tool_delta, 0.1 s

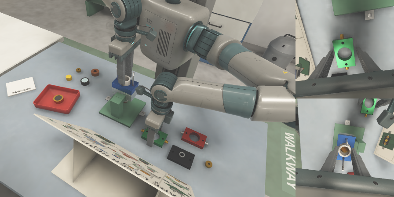R -41 475 545, 0 100 0, -44 0 -90, 39. L 85 630 395, 0 100 0, 44 0 90, 71. Camera 1495, 7 73 68, 100 -9 0

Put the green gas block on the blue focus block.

R500500500500500500490 L500500500500500500460
